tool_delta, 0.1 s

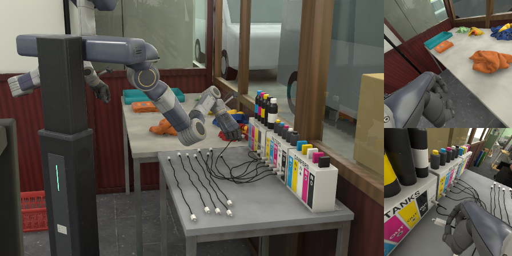R 205 604 1901, 32 92 23, 37 10 -92, 0, tips 17 38 106, 19 52 108, 7 45 62, -10 43 56, -22 42 51. L -422 498 2178, 26 97 -1, -7 0 -100, 7, tips 18 -31 106, 18 -63 108, 7 -44 74, -10 -40 66, -21 -40 59. Base. Camera 692, 0 28 96, 100 0 0

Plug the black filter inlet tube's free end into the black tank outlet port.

R504516526492501524500t502512493i502488492m500501498r500501498l500501499 L500500500500500500499t500501500i500500501m500500499r500500500l500500500
